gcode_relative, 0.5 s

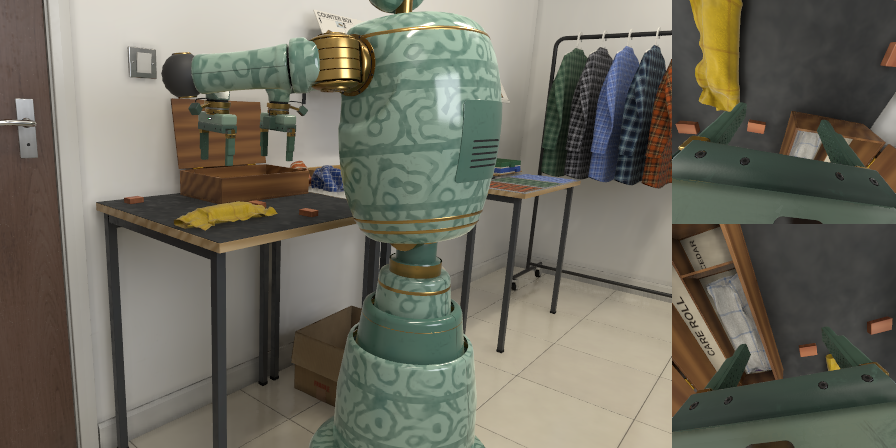R 527 -22 944, 5 0 -100, -100 0 -5, 100. L 534 191 942, 6 -1 -100, 100 0 6, 100. Base. Camera -647 1052 1094, 64 -74 -22, -75 -66 4

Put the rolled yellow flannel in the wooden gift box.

T1 G91 G1 X-49.1 Y62.0 Z-9.6 A0.0 B1.2 C-0.1 S100.5
T2 G91 G1 X-49.7 Y64.2 Z-8.8 A0.1 B1.2 C0.1 S100.1
